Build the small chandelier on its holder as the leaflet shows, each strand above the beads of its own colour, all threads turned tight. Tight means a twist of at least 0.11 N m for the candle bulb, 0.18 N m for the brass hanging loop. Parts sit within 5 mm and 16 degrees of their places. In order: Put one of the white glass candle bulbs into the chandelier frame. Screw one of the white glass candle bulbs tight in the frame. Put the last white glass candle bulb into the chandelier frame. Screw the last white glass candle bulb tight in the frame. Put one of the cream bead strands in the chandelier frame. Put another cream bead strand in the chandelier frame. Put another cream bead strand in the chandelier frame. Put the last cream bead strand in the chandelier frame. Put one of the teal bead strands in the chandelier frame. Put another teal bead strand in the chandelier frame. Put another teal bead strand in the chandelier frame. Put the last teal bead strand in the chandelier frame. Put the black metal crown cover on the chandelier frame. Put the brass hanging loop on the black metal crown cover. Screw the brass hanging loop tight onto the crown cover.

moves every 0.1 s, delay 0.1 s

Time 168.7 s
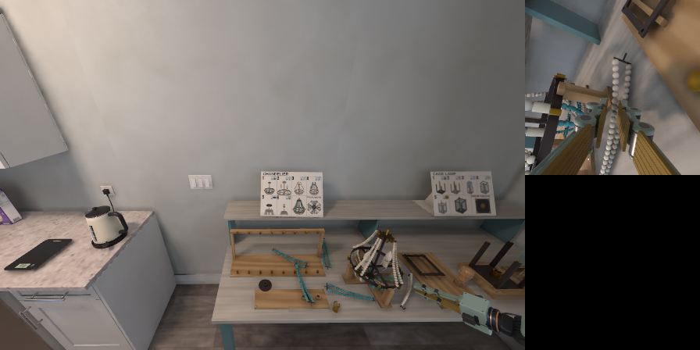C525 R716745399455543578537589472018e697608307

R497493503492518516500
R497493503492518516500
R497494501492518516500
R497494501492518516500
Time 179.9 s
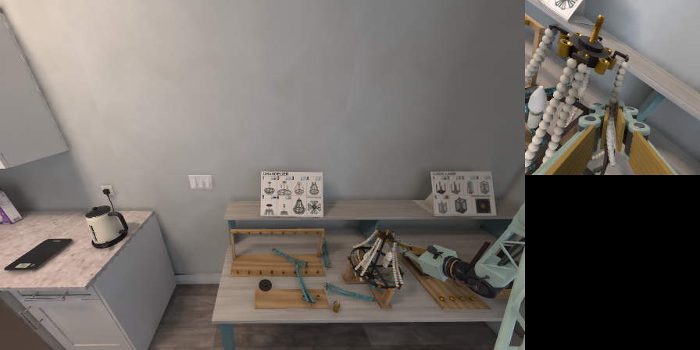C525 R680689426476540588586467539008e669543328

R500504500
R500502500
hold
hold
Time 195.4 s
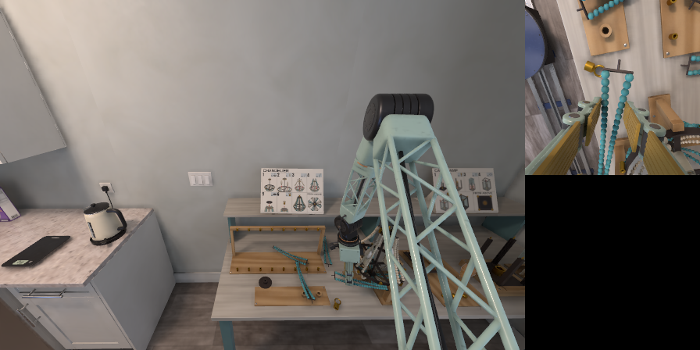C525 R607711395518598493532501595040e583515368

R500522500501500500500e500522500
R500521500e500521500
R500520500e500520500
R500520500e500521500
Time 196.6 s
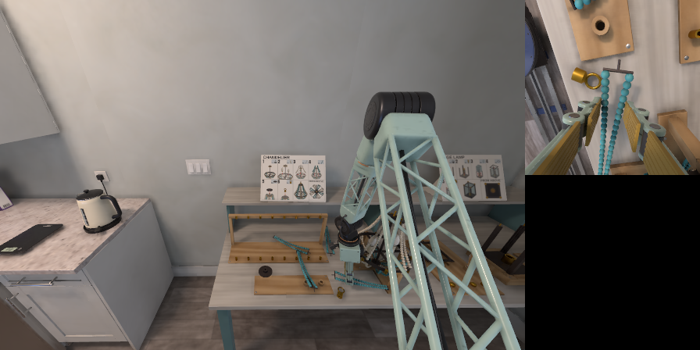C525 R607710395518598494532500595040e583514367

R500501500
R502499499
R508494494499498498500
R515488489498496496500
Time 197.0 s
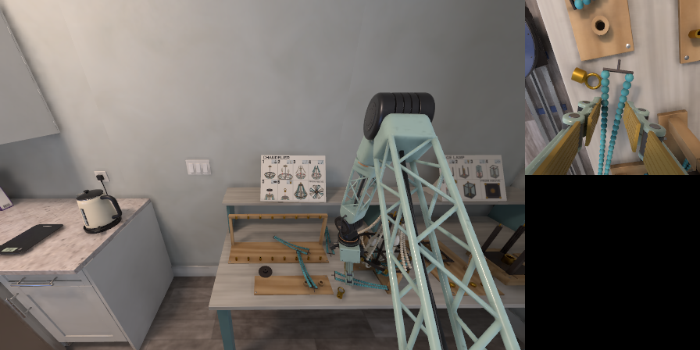C525 R607710395518598494532500595040e583514367

R524482483497494494500
R532478479496493493500
R541473477496490491500
R547469477497488489500
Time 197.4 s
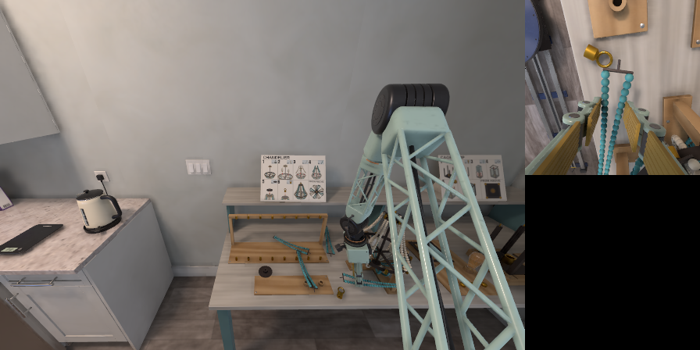C525 R616704388524597493524501597040e586509362

R550469479498486488500
R549471483499485489500
R546474489500485490500
R542477492501485491500
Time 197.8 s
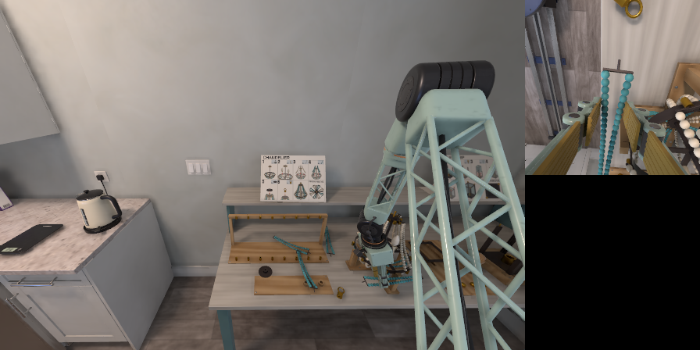C525 R636691380537593498505500600040e593499351

R538480496501484491500
R535482499502484492500
R533485501503484494500
R532486503504485495500
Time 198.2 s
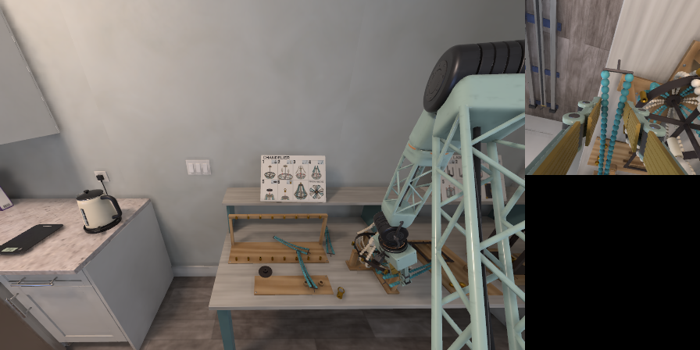C525 R652683377545589509482499598040e600494342

R529488505504485496500
R527489507505485496500
R525490508505485497500
R524491509506484497500
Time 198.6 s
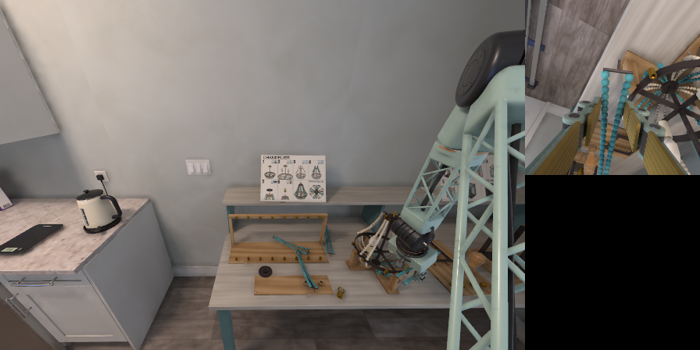C525 R664678379547585523462497592040e609491335

R523491510506484498500
R522492511507484498500
R520493512507484499500
R519493513507484499500
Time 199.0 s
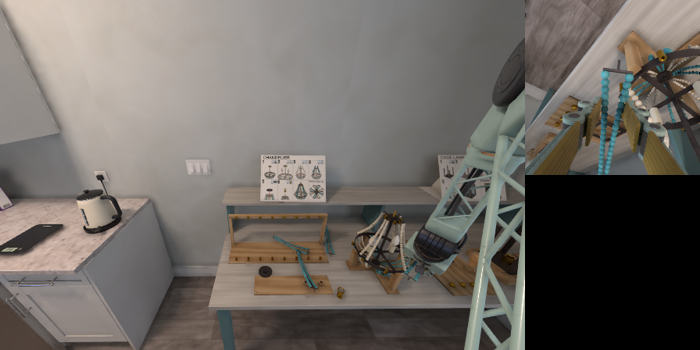C525 R673674383543582538442492581040e619491327

R517493513507484500500
R516494512507483500500
R516495512508483500500
R515495513509482500500
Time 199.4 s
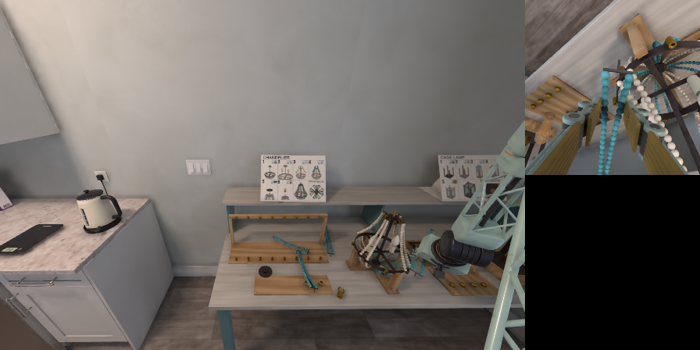C525 R680672388534578553426488566040e629492320

R514496513509481501500
R513496513509481501500
R513497513509480501500
R513497513509478501500
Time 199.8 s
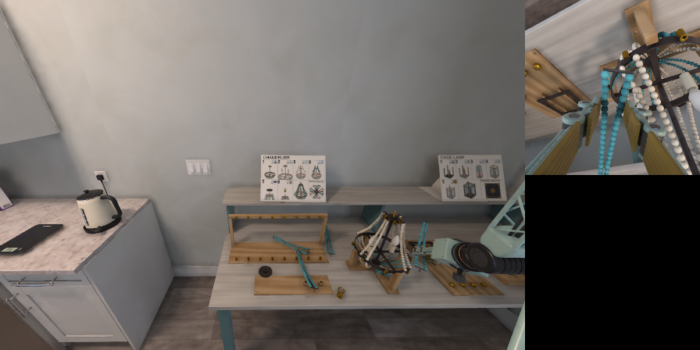C525 R686670393519572567412482544040e641497313

R513498514510477502500
R513498515511476502500
R514499517512475502500
R513499518513474501500
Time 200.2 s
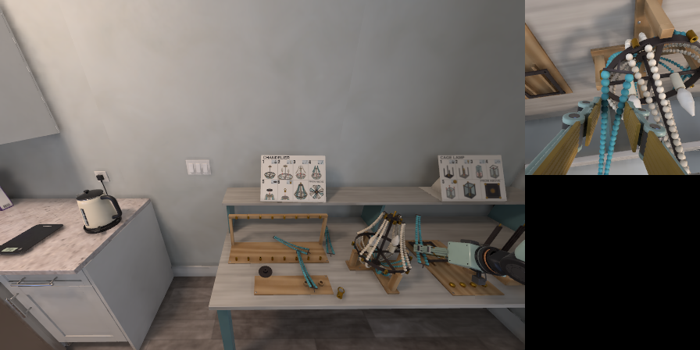C525 R691669399495564576403478512040e655506308

R512499518513475501500
R511500519513476501500
R510500518513476501500
R508501517514476501500
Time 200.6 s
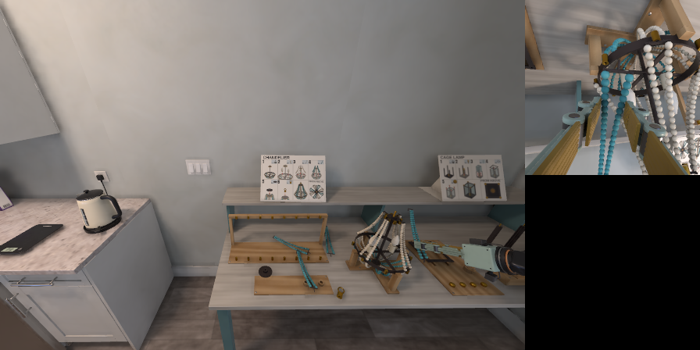C525 R696668406466553578406478474040e670524309

R505501515514476502500
R503501513514477502500
R500502510514477503500
R498502507515477503500
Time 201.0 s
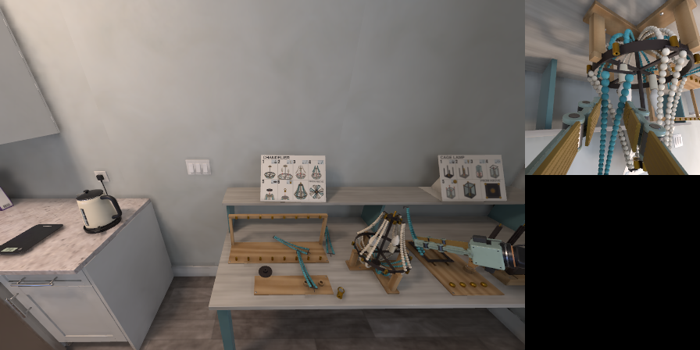C525 R698668412439542567422484439040e680547314

R495503504514477503500
R492503500513478504500
R491505497511480504500
R491507495509484504500
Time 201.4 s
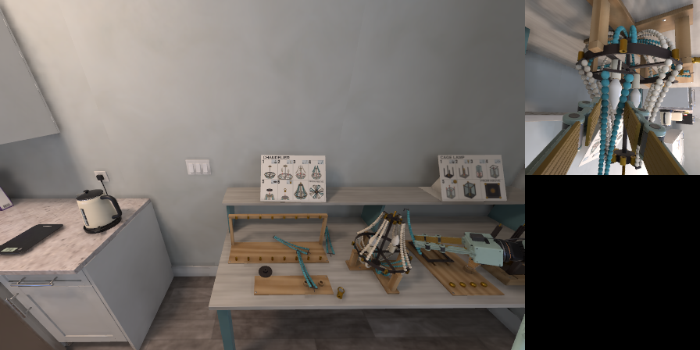C525 R697669412419531549447494415040e685572322

R488510498506490503500
R486511503503496503500
R490507504
R496503502
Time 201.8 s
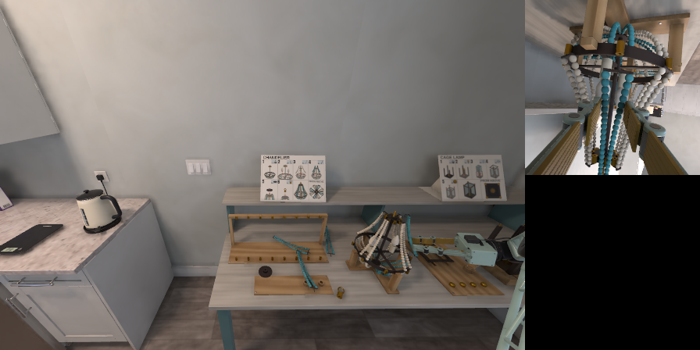C525 R693673411411525537461500408040e685587326

hold
hold
hold
R500501500500499500500
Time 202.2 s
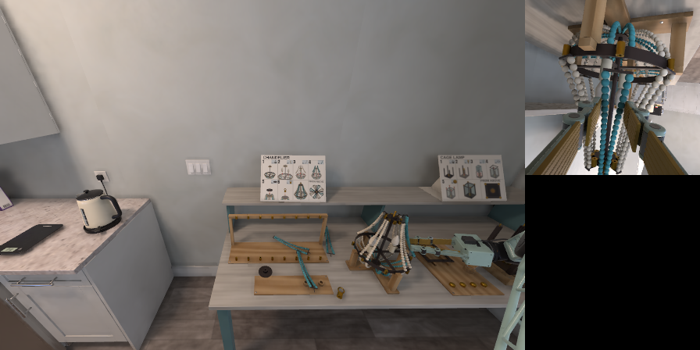C525 R692674412411524537461500408040e685588327

R500503501
R500504501
R499503501
R499503500
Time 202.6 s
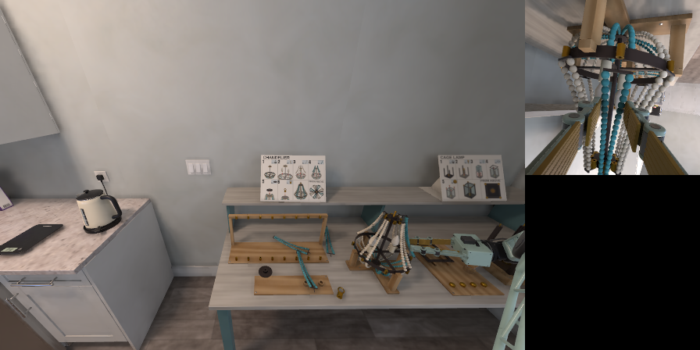C525 R692675412410525536462500407040e685589327

R500504500
R501505500500500499500
R500505500
R500505500
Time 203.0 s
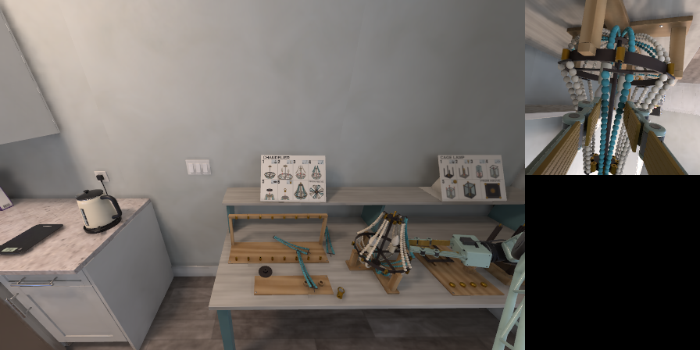C525 R692676412410525537462500407040e685590327

R500505500
R500505500
R500505500
R500505500
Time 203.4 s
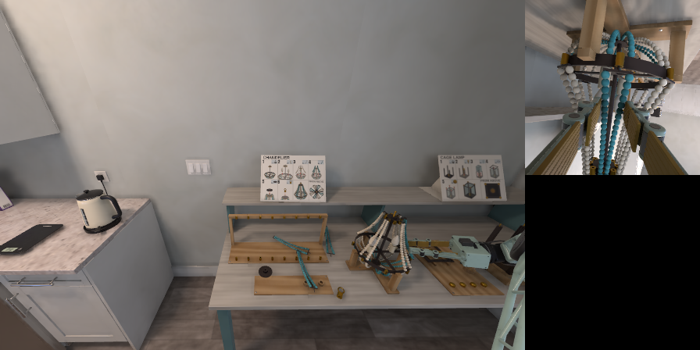C525 R692678412410525537462500407040e685592327

R500504500
R500502500
R500502500
hold
hold
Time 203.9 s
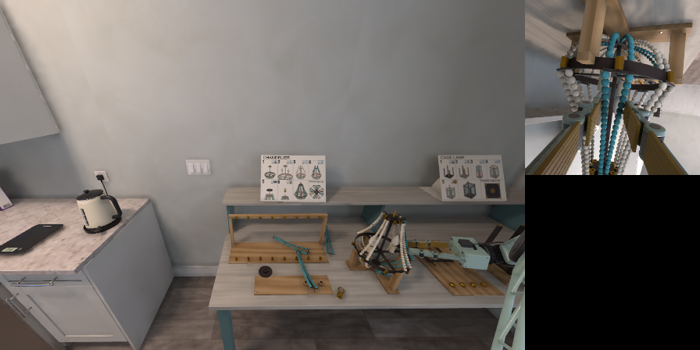C525 R692680412410525537462500407040e685593327

R500500500500500500500
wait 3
R500500500500500500510
R500500500500500500509
hold
hold
R501500500
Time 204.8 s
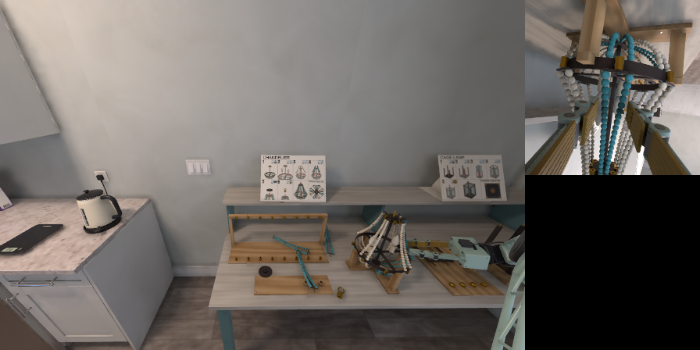C525 R692680412410525537462500407049e685593327

R508499497
R516496495
R519490506502505498500
R514484524503511496500
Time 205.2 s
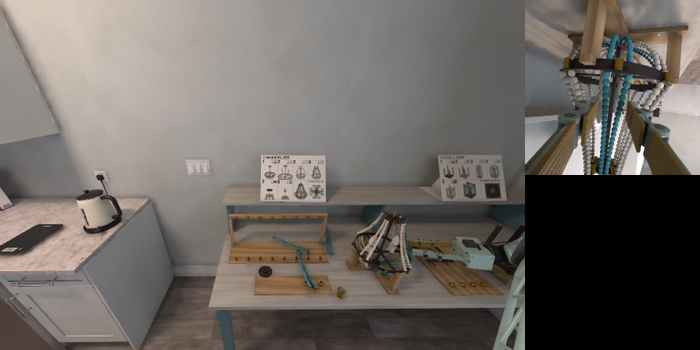C525 R696679411411525537462500408049e686595326

R508478539504517493500
R506476547503521491470
R505474548503523490500
R505474546501525488500
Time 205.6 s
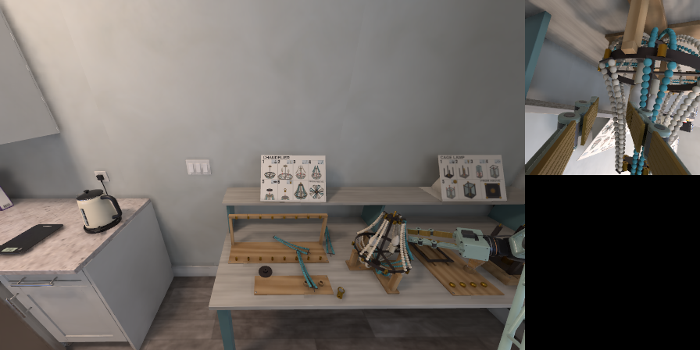C525 R700670427424529558442509419049e684580326

R505474541500526488500
R504472536499526487500
R503473533498526487500
R501472530497526487500
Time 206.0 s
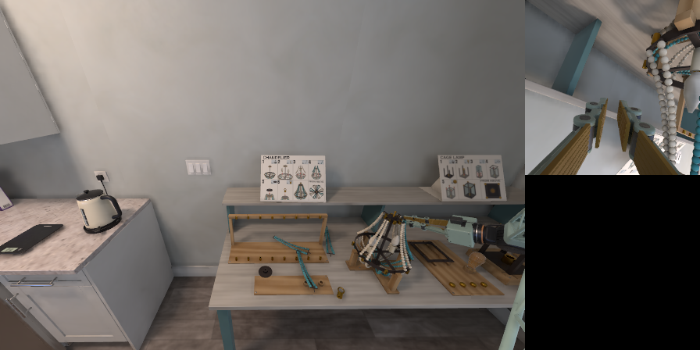C525 R702659444452537580421520443019e674551326

R499471528497526487500
R497472529496526488500
R493474528495525489500
R490477526495523490500
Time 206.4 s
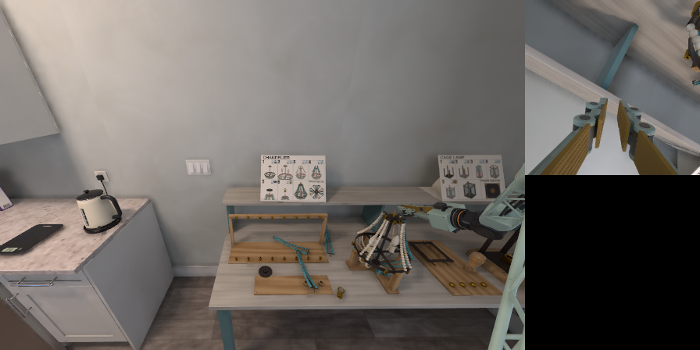C525 R702648456488543589409532472019e656525329

R486482523493522491500
R481488522491521493500
R472496520487519495500
R463505517483517498500
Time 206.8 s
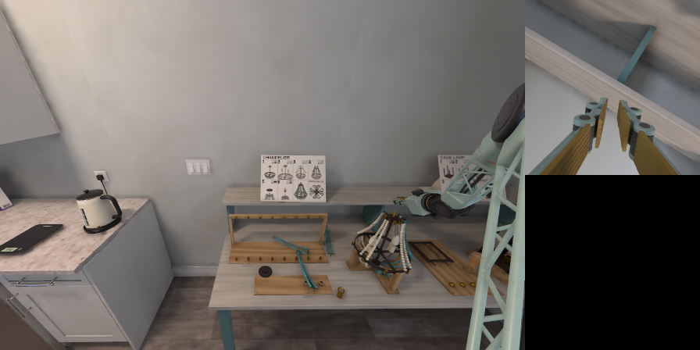C525 R696641466517550585408540494019e635509335

R453513513479516500500
R448518508476514503500
R447524501475512505500
R452526495477510506500
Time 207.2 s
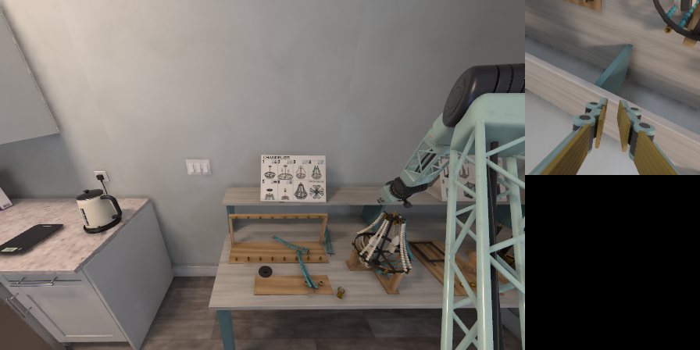C525 R678647470530571563407537501019e614502344

R453529491478508507500
R453535487478507508500
R453542484478507509500
R453547482480507511500
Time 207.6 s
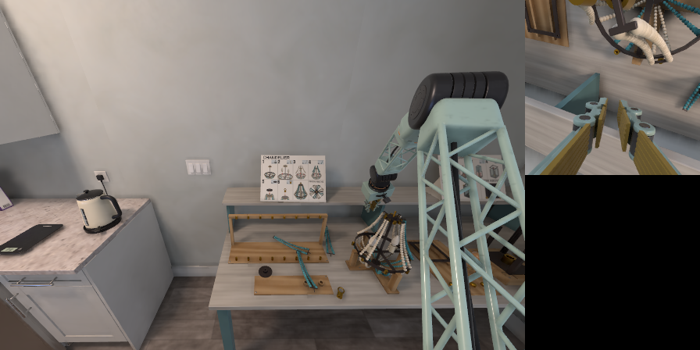C525 R659659467527589537404529502019e601505353

R454548482482506512500
R455549482484505513500
R455549482486504514500
R455548483487504515500
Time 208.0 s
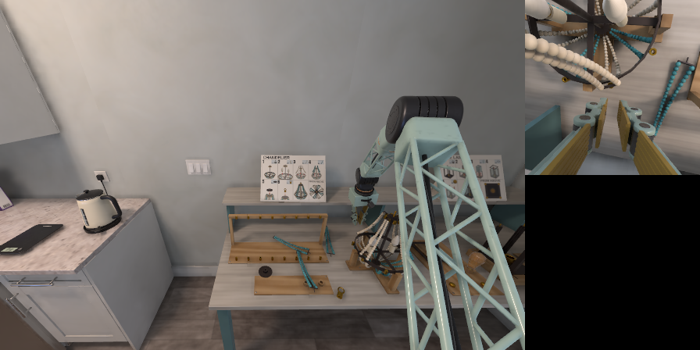C525 R641678460515598513401514506019e597516364

R455547483488504516500
R455546485489504516500
R456544486491503516500
R461539488493502514500
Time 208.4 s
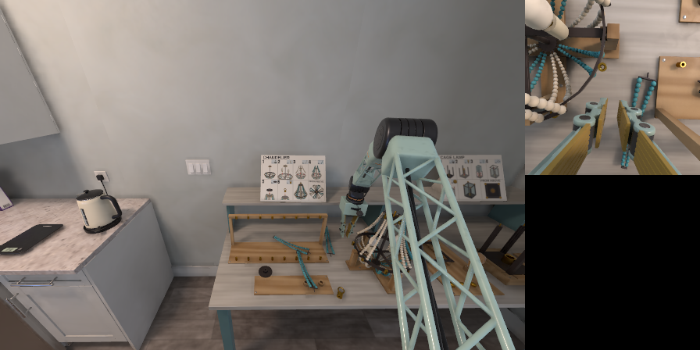C525 R624697454496600498401496511019e598530373

R469533491495502511500
R480527494497501507500
R490522496
R497513498
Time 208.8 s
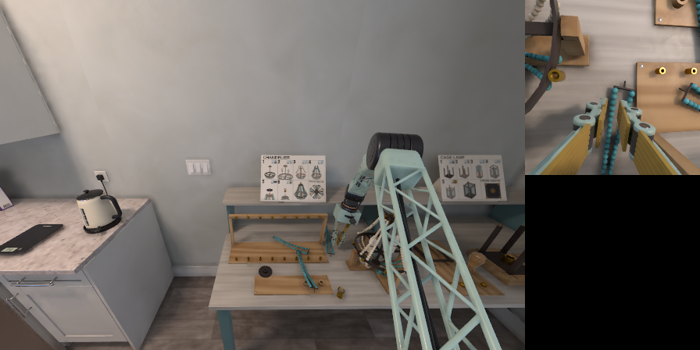C525 R613710450485598491402486513019e598542379

hold
hold
hold
R499507499
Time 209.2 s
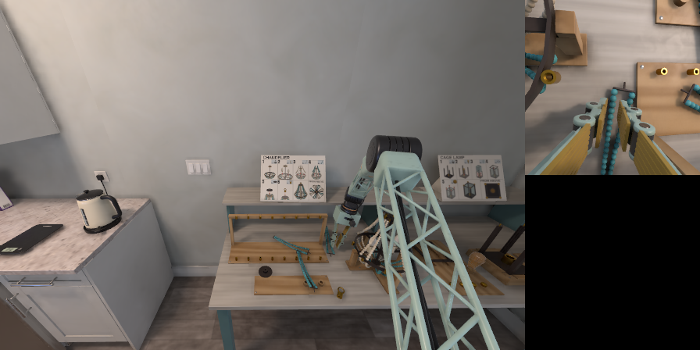C525 R612712450484598492402485513019e599544380

R498513497
R497518497
R496518498
R497516499501500500500
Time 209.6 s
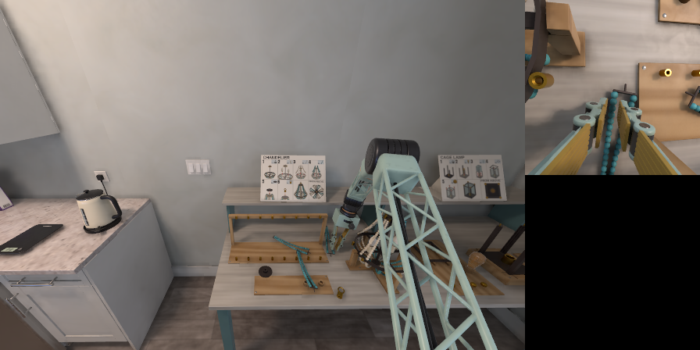C525 R612717449483598491402485513019e599546381

R498513499
hold
hold
R500500500
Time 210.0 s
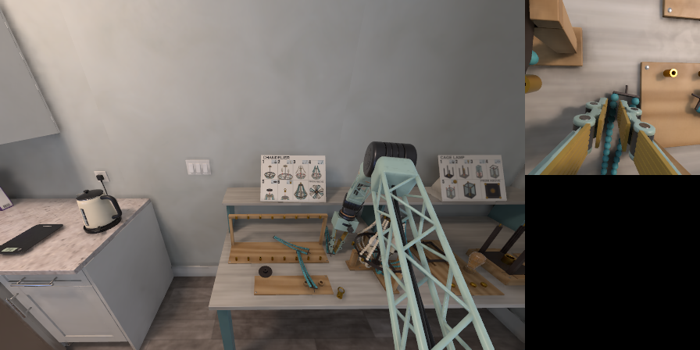C525 R611721449483598492402485513019e599550382

R500500500500500500481
hold
hold
hold
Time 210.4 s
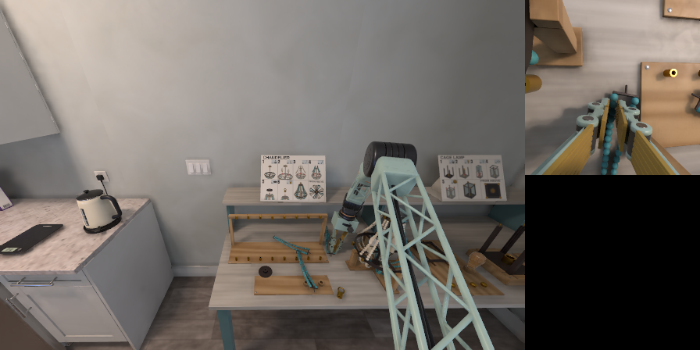C525 R611721449483598492402485513012e599549382

hold
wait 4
R500496500
R500491500
R500485500
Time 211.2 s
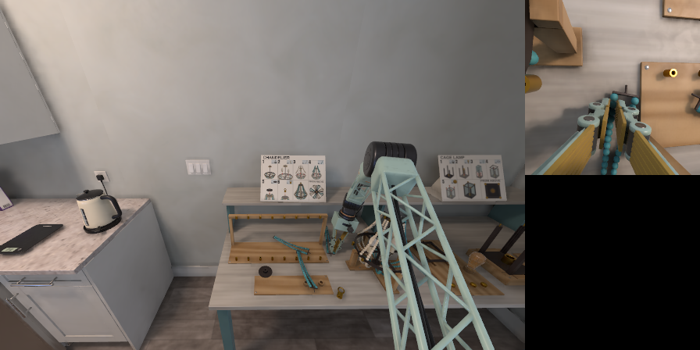C525 R611721449483598492402485513011e599549382

R500482499
R500481499
R500482500
R500489500
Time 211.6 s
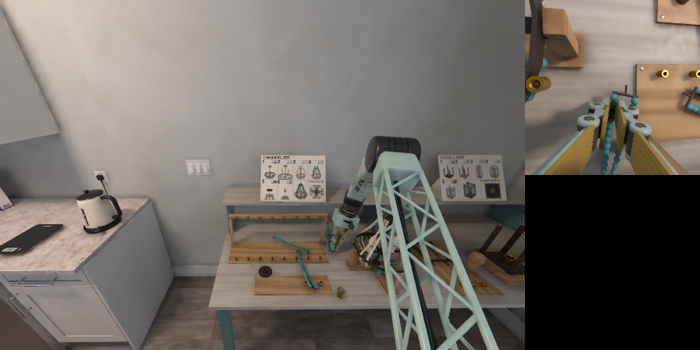C525 R611714449484598493402485513011e598544380

hold
hold
R500500501
R500498500
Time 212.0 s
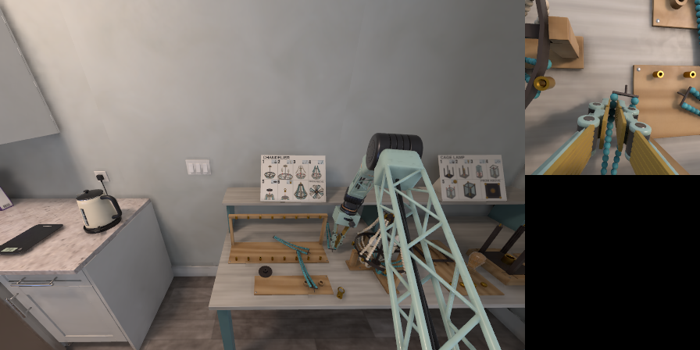C525 R611711449483598492402485513011e598542379

R500491500500501500500
R501483499500502499500
R505481498500506495500
R508485497499510490500
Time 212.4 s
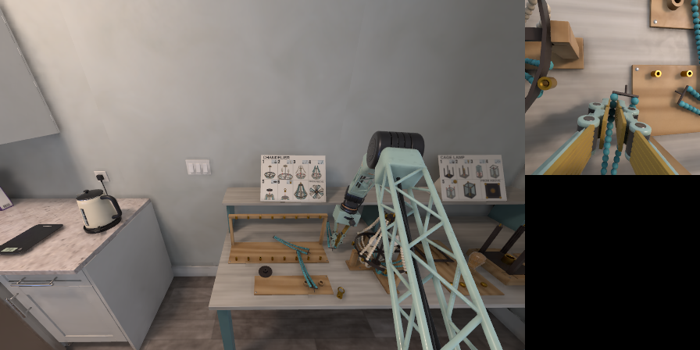C525 R611708449484598492402485515011e598540378

R509489497500514487500
R509488497501516485500
R507487497502517485500
R506487498502516485500
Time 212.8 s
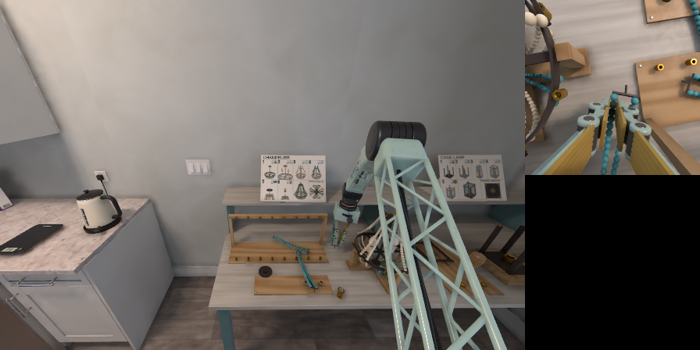C525 R615703448497600495405499533011e593531375

R505487498503516486500
R503488498503515486500
R502488498503515487500
R502489497503514487500
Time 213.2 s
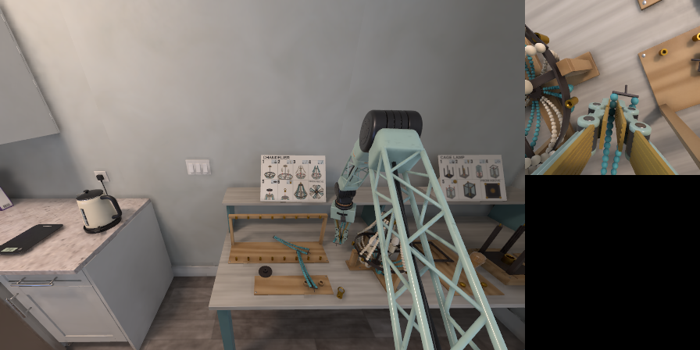C525 R617697446514599498417513554011e585524373

R503489496504514487500
R503488497504514486500
R503488497504514486500
R503488497505514486500
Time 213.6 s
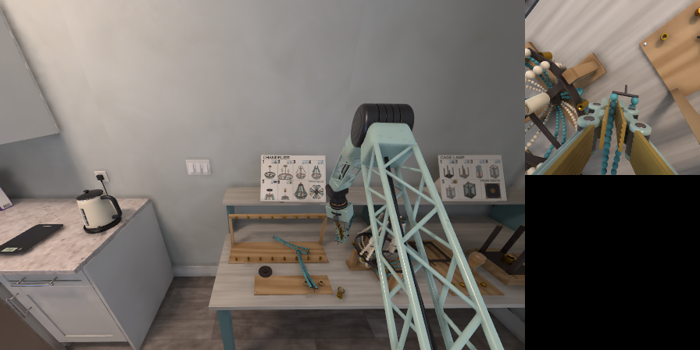C525 R618693445530595499432522570011e577520373

R503487496506514485500
R503486496506514484500
R503486495506515483500
R503485494507517482500
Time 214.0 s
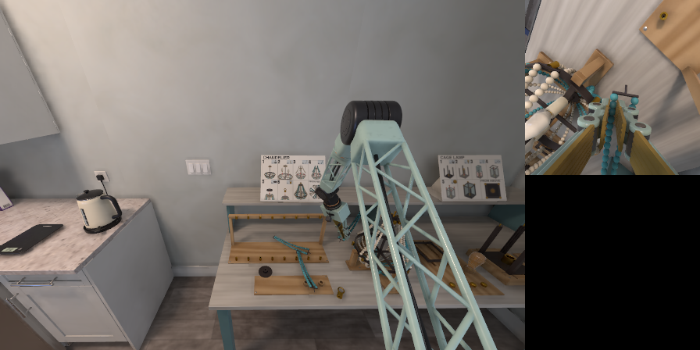C525 R620687443547588499453526584011e569519373

R503484493509517481500
R503484492509518481500
R504487491510518481500
R505490491510518481500
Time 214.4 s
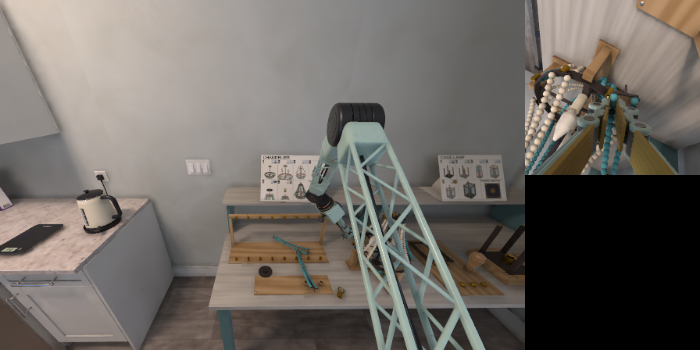C525 R621681441565576496480523595011e560521375

R505493491511518482500
R505495491511517483500
R507499491509515485500
R508502491508513487500
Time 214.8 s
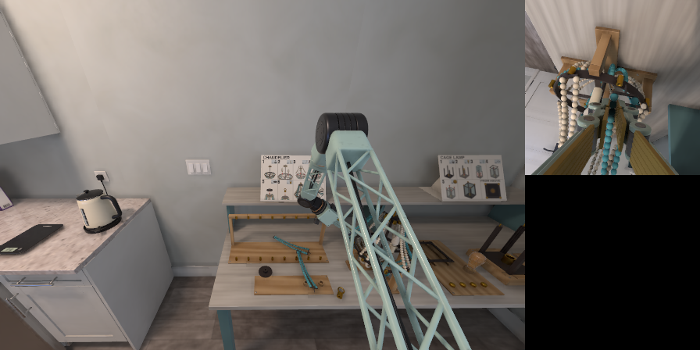C525 R623677437579561488509508599011e554528380

R510507491505508491500
R512510493
R509508496
R504503499500500500500
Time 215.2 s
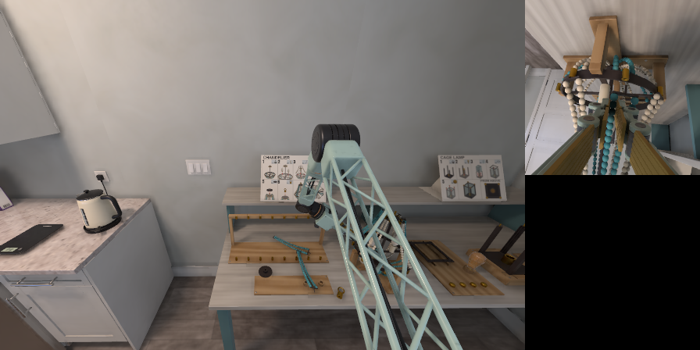C525 R627680433584552482521499598011e554536384

hold
hold
hold
R500502499
